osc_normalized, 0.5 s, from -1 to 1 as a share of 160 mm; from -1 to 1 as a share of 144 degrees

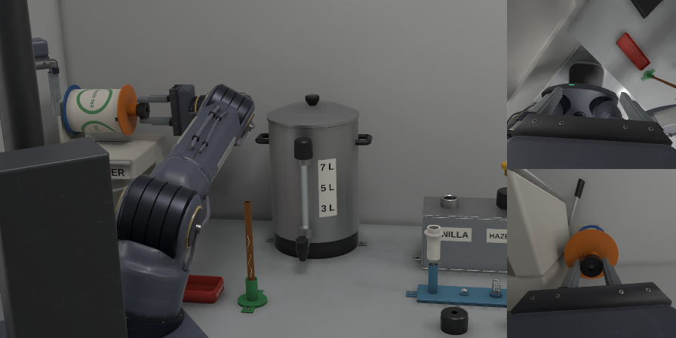R 710 -393 315, 62 78 0, -5 4 100, 39. L 305 -51 434, 0 0 -100, 0 -100 0, 110. Base. Camera -1088 158 732, 87 -40 -29, -43 -90 -5

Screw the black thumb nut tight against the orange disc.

[0.000, 0.000, 0.000, -0.021, -0.024, 0.003, 0.09, 0.000, 0.000, 0.000, 0.000, 0.000, 0.000, -1.00, 0.000, 0.000, 0.000]
